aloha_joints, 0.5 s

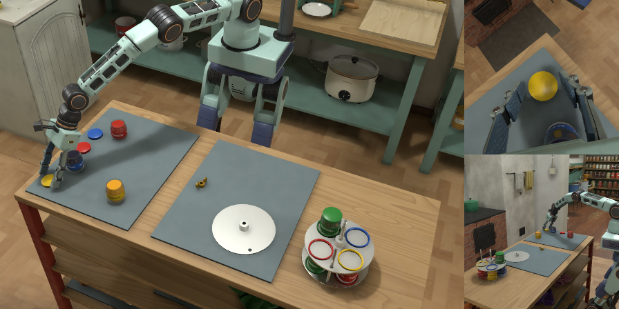R joints 18 76 -17 47 27 30 -13, 767 -341 837, 45 -21 -87, -42 -91 0, 67. Torso joints 398. Base. Camera 1587 621 1999, -68 -28 -68, -40 91 3
[0.320, 1.323, -0.291, 0.815, 0.463, 0.523, -0.227, 0.48, 0.398, 0.000, 0.000, 0.000]

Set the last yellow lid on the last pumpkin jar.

[0.322, 1.330, -0.289, 0.812, 0.463, 0.518, -0.227, 0.29, 0.398, 0.000, 0.000, 0.000]
